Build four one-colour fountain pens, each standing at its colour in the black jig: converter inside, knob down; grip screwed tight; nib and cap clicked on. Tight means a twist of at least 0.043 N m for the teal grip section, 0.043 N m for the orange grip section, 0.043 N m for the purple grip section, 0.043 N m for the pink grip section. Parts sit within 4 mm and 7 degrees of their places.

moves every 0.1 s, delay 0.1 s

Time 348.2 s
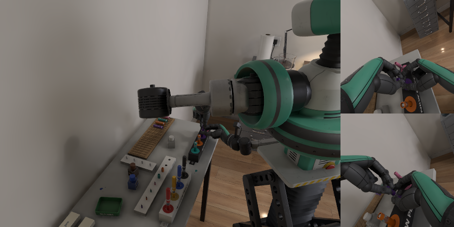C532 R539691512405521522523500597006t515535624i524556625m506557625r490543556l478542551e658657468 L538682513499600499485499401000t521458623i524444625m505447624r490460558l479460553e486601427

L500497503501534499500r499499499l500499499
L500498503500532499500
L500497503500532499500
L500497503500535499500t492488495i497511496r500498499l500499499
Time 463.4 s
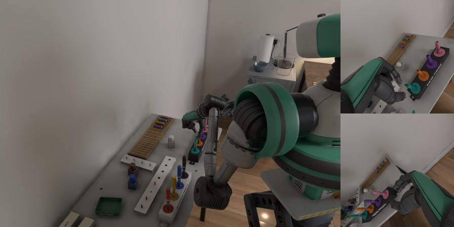C532 R569684540429529436448540576026t515526624i524568625m506567625r490540566l478539560e658630486 L525672487500600500571500429019t512491624i520458616m507456574r490460566l479461559e532666395

Lt500501500
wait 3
L499502499
L497506499
L497509499
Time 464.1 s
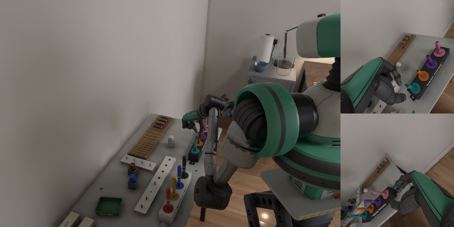C532 R569684540429529436448540576026t515526624i524568625m506567625r490540566l478539560e658630486 L524672487500600500571500429019t511493624i520462612m507456574r490460566l479461559e532666395

L497511500
L497513501502500502500
L498513501504500504500
L498513501505500506500
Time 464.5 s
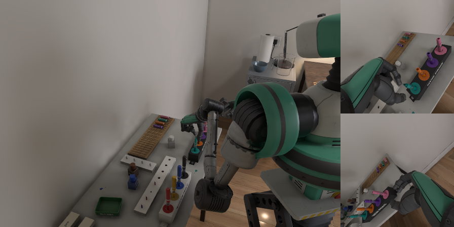C532 R569684540429529436448540576026t515526624i524568625m506567625r490540566l478539560e658630486 L523677487499600500571501429019t511493624i520462612m507456574r490460566l479461559e532666392

L498514502506500506500
L498512502506500505500
L499509501504500504500
L499504501
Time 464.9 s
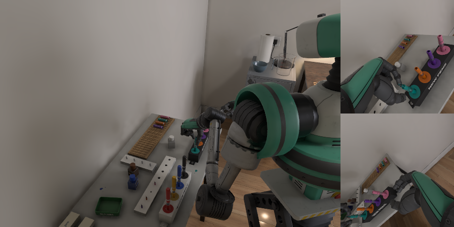C532 R569684540429529436448540576026t515526624i524568625m506567625r490540566l478539560e658630486 L522682488492599508570512430019t511493624i520462612m507456574r490460566l479461559e533665386

L500502500501500501500
L500500500
hold
L500498500
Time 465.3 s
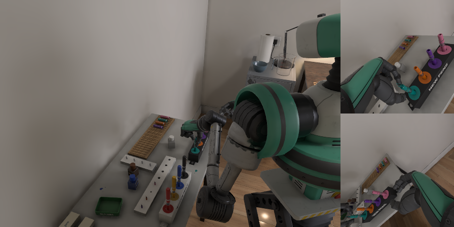C532 R569684540429529436448540576026t515526624i524568625m506567625r490540566l478539560e658630486 L522683488490599510570515430019t511493624i520462612m507456574r490460566l479461559e533665384

L501495499
L502490498
L504481496
L506474495499500499500
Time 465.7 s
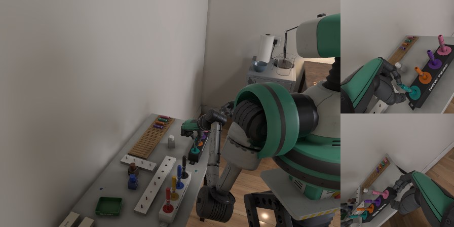C532 R569684540429529436448540576026t515526624i524568625m506567625r490540566l478539560e658630486 L522681488490599510570515430019t511493624i520462612m507456574r490460566l479461559e533665385

L506476497496500496500
L505483499493500493500
L503491501493500493500
L501497501494500494500
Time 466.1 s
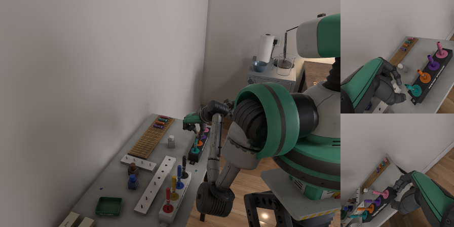C532 R569684540429529436448540576026t515526624i524568625m506567625r490540566l478539560e658630486 L524673486495600506571508430019t511493624i520462612m507456574r490460566l479461559e533666391

L501499501
hold
hold
hold
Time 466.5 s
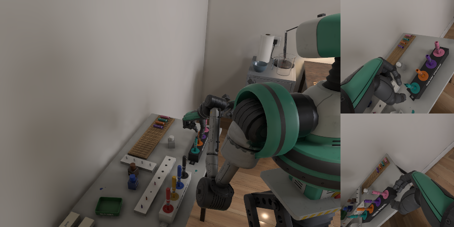C532 R569684540429529436448540576026t515526624i524568625m506567625r490540566l478539560e658630486 L525672486500600500571500429019t511493624i520462612m507456574r490460566l479461559e534666395

L498503500
L496506501
L494509501e496499496
L494510501e496499495
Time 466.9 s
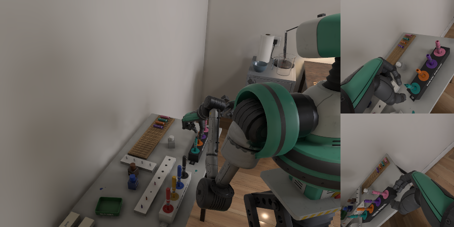C532 R569684540429529436448540576026t515526624i524568625m506567625r490540566l478539560e658630486 L524673487500600500571500429019t511493624i520462612m507456574r490460566l479461559e534666394

L495512501501500501500e498499491
L498513501503500503500
L499514502505500505500
L498514502506500506500
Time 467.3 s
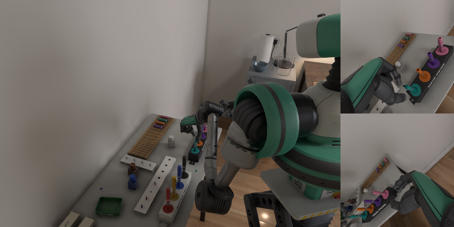C532 R569684540429529436448540576026t515526624i524568625m506567625r490540566l478539560e658630486 L522679487497600503571504429019t511493624i520462612m507456574r490460566l479461559e533666391

L497512502506500506500
L498510502504500505500
hold
L500501500501500501500
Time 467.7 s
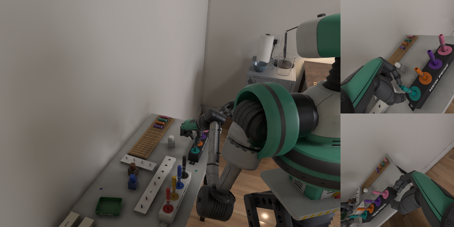C532 R569684540429529436448540576026t515526624i524568625m506567625r490540566l478539560e658630486 L521683489490599510570514430019t511493624i520462612m507456574r490460566l479461559e533665386

hold
hold
L501495499
L502490498
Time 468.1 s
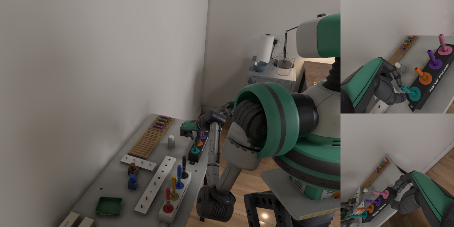C532 R569684540429529436448540576026t515526624i524568625m506567625r490540566l478539560e658630486 L521683489489599510570515430019t511493624i520462612m507456574r490460566l479461559e533665385

L504481496
L506475495499500499500
L507475496496500496500
L506482498494500493500
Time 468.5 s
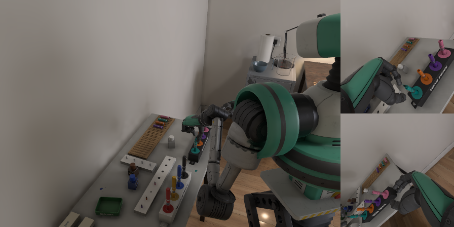C532 R569684540429529436448540576026t515526624i524568625m506567625r490540566l478539560e658630486 L523675487491599509570513430019t511493624i520462612m507456574r490460566l479461559e533665386

L504491500493500493500
L503497501494500494500
L501499500496500496500
hold
